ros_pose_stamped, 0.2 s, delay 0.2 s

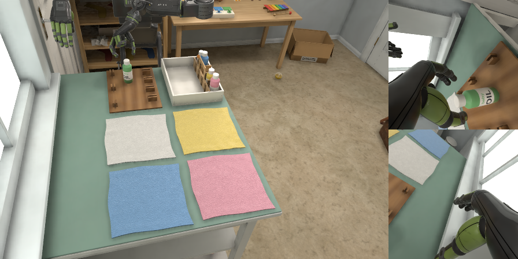R 500 -299 1062, 0 0 -100, 100 0 0, 96, tips 15 -12 123, 21 106 124, 4 106 125, -13 107 122, -28 104 102. L 435 -94 941, 60 12 -79, -19 98 1, 62, tips 15 -9 124, 24 -86 126, 6 -86 125, -10 -40 66, -21 -40 59. Base. Camera 1691 -54 1682, -69 18 -70, 18 98 7
right_pose: {position: {x: 0.4997, y: -0.2987, z: 1.0618}, orientation: {x: -0.707, y: -0.707, z: 0.000, w: 0.002}}
right_gripper: {position: 0.0960}
right_thumb: {thumb_x: 0.0149, thumb_y: -0.0121, thumb_z: 0.1231}
right_index: {index_x: 0.0211, index_y: 0.1056, index_z: 0.1242}
right_middle: {middle_x: 0.0039, middle_y: 0.1063, middle_z: 0.1253}
right_ring: {ring_x: -0.0126, ring_y: 0.1067, ring_z: 0.1216}
right_little: {little_x: -0.0282, little_y: 0.1044, little_z: 0.1022}
left_pose: {position: {x: 0.4347, y: -0.0940, z: 0.9414}, orientation: {x: -0.092, y: 0.943, z: 0.034, w: 0.319}}
left_gripper: {position: 0.0616}
left_thumb: {thumb_x: 0.0150, thumb_y: -0.0094, thumb_z: 0.1243}
left_index: {index_x: 0.0238, index_y: -0.0860, index_z: 0.1256}
left_middle: {middle_x: 0.0059, middle_y: -0.0860, middle_z: 0.1254}
left_ring: {ring_x: -0.0099, ring_y: -0.0404, ring_z: 0.0658}
left_little: {little_x: -0.0214, little_y: -0.0396, little_z: 0.0589}
base: {forward: 0.0000, left: 0.0000, turn_left: 0.000}

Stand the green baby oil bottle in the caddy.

right_pose: {position: {x: 0.4999, y: -0.2987, z: 1.0615}, orientation: {x: -0.707, y: -0.707, z: 0.000, w: 0.002}}
right_thumb: {thumb_x: 0.0149, thumb_y: -0.0120, thumb_z: 0.1231}
left_pose: {position: {x: 0.4450, y: -0.0915, z: 0.9564}, orientation: {x: -0.098, y: 0.978, z: 0.019, w: 0.182}}
left_gripper: {position: 0.0564}
left_thumb: {thumb_x: 0.0152, thumb_y: -0.0105, thumb_z: 0.1243}
left_index: {index_x: 0.0238, index_y: -0.0825, index_z: 0.1257}
left_middle: {middle_x: 0.0058, middle_y: -0.0833, middle_z: 0.1250}
left_ring: {ring_x: -0.0099, ring_y: -0.0402, ring_z: 0.0661}
left_little: {little_x: -0.0210, little_y: -0.0394, little_z: 0.0595}
